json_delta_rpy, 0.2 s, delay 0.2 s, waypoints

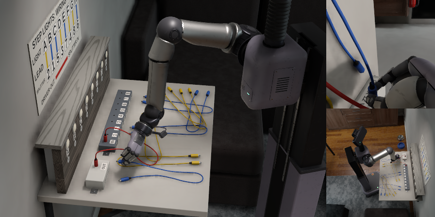R 530 -53 55, 59 -15 -79, 31 95 5, 3, tips 12 28 103, 13 50 104, 5 37 53, -9 35 48. Base. Camera 782 1289 1213, -23 -79 -57, -96 27 2

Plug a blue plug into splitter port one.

{"arm": {"position": {"x": 2.6, "y": -23.0, "z": 68.7}, "rotation": {"roll": 1.6, "pitch": 4.3, "yaw": -5.3}, "grip": 0.00, "thumb": {"thumb_x": 0.5, "thumb_y": 1.5, "thumb_z": -0.2}, "index": {"index_x": -0.1, "index_y": -2.0, "index_z": 0.1}, "middle": {"middle_x": 0.0, "middle_y": 0.1, "middle_z": 1.4}, "ring": {"ring_x": 0.0, "ring_y": -0.1, "ring_z": 0.1}}, "base": {"forward": 0.4, "left": -0.2, "turn_left": 0.0}}
